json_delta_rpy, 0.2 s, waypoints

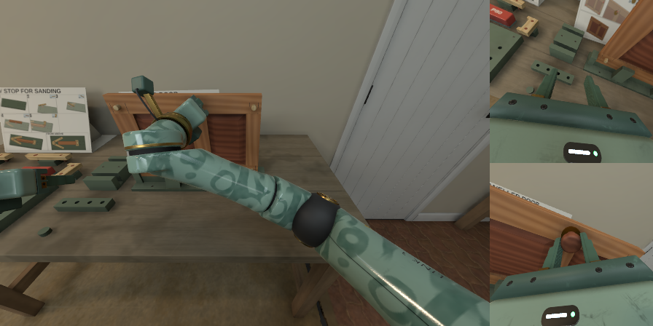R 633 134 295, 100 0 0, 0 -81 58, 34. L 490 442 173, 78 17 -61, 21 -98 0, 52. Base. Head 0 36. Camera 212 0 428, 81 0 -59, 0 -100 0

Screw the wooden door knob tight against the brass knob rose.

{"right": {"position": {"x": -0.7, "y": 0.3, "z": 0.5}, "rotation": {"roll": 29.5, "pitch": 0.1, "yaw": -0.3}, "grip": 0.22}, "left": {"position": {"x": 0.0, "y": -0.1, "z": 0.0}}, "base": {"forward": 0.0, "left": 0.1, "turn_left": 0.0}}
